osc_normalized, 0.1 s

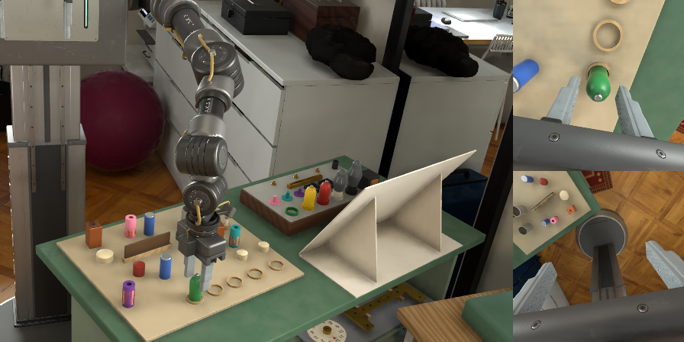R 383 -54 509, 0 0 -100, 0 -100 0, 110. L 641 242 64, 0 0 -100, 94 34 0, 45. Base. Camera 1734 -133 925, -82 36 -46, 34 93 12

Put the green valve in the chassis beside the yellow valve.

[0.000, 0.000, 0.000, 0.000, 0.000, 0.000, -1.00, 0.001, 0.001, -0.024, 0.000, 0.000, 0.000, 0.19, 0.000, 0.000, 0.000]
